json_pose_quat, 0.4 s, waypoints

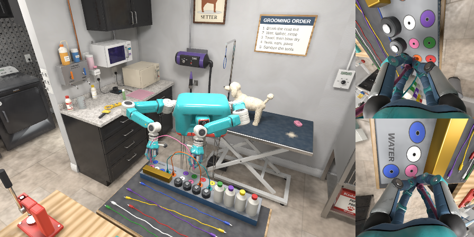R 463 -330 1011, 35 -8 -93, 49 -84 25, 6, tips 0 -4 122, 13 0 121, 0 16 122, -6 0 123. L 553 -43 1054, 37 -12 -92, -92 -20 -34, 3, tips 0 1 122, 15 0 122, 0 -15 122, -7 0 123. Base. Camera 1539 -54 1923, -87 -8 -48, -9 100 -1
{"right": {"position": [0.463, -0.330, 1.011], "rotation": [0.087, 0.945, 0.273, 0.160], "gripper": 0.006, "thumb": [0.000, -0.004, 0.122], "index": [0.013, 0.000, 0.121], "middle": [0.000, 0.016, 0.122], "ring": [-0.006, 0.000, 0.123]}, "left": {"position": [0.553, -0.043, 1.054], "rotation": [0.075, -0.753, 0.629, -0.181], "gripper": 0.003, "thumb": [0.000, 0.001, 0.122], "index": [0.015, 0.000, 0.122], "middle": [0.000, -0.015, 0.122], "ring": [-0.007, 0.000, 0.123]}, "base": [0.000, 0.000, 0.000]}

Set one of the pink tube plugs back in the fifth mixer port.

{"right": {"position": [0.466, -0.330, 1.009], "rotation": [0.087, 0.945, 0.272, 0.161], "gripper": 0.000, "thumb": [0.000, 0.018, 0.103], "index": [-0.016, 0.002, 0.100], "middle": [-0.002, -0.017, 0.097], "ring": [0.028, 0.000, 0.092]}, "left": {"position": [0.577, -0.057, 1.013], "rotation": [0.031, -0.760, 0.622, -0.187], "gripper": 0.000, "thumb": [0.000, -0.015, 0.111], "index": [-0.009, 0.000, 0.108], "middle": [0.000, 0.010, 0.107], "ring": [0.018, 0.000, 0.104]}, "base": [0.001, 0.000, 0.000]}
